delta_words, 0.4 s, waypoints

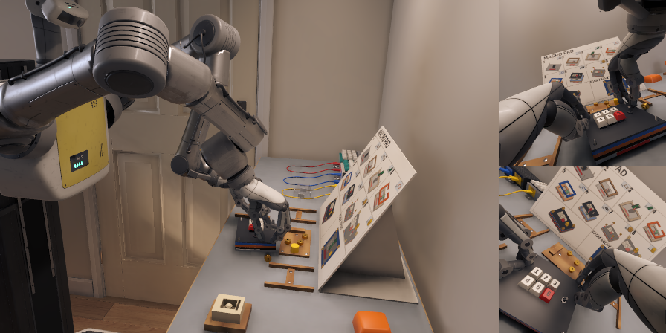R 53 437 855, -1 100 -1, 100 1 -4, 13, tips 16 38 134, 26 70 136, 7 63 135, -11 43 72. L 33 443 978, 41 80 -43, -89 45 0, 0, tips 19 -51 130, 26 -62 135, 7 -62 134, -11 -45 64. Base. Camera 481, 1 30 95, 100 -2 0

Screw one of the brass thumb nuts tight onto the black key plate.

R down 2 cw 13 close 11t501506500i499496499m500492500r500500500 L down 7 near 1 tipleft 1t498505502i499502500m500503500r500500498 B500500500
